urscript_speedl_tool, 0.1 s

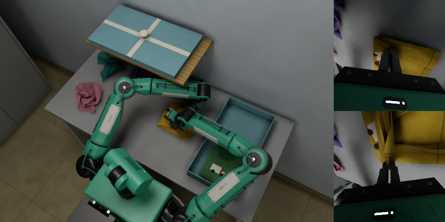R -81 1372 722, -39 87 31, 75 49 -43, 6. L -11 1372 836, -45 87 22, 74 49 -45, 6. Base. Camera 1452, -7 86 50, 100 8 0

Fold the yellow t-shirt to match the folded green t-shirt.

speedl(in_tool([-0.001, 0.092, -0.003, 0.00, 0.00, 0.00]), a=5) # right
rq_move(241) # right
speedl(in_tool([-0.005, 0.096, -0.005, 0.00, 0.00, 0.00]), a=5) # left
rq_move(245) # left
set_base([0.000, 0.000, 0.00])
